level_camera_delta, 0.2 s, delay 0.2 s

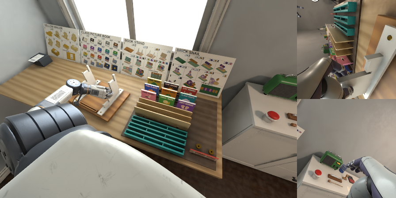R 594 372 47, 32 85 42, 50 -53 68, 96, tips 15 -12 123, 21 106 124, 4 106 125, -13 107 122, -28 104 102. L -267 633 539, 36 64 68, -88 -2 48, 7, tips 15 -36 124, 24 -58 125, 6 -58 125, -10 -43 56, -22 -42 51. Base. Head 37 52. Camera 749, 0 79 61, 100 0 0

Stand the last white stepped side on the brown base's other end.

R500500500500500500500t500500500i500500500m500500500r500500500l500500500 L500503500500500500493t500481493i498509497m499511495r500500500l501501501 B500500500
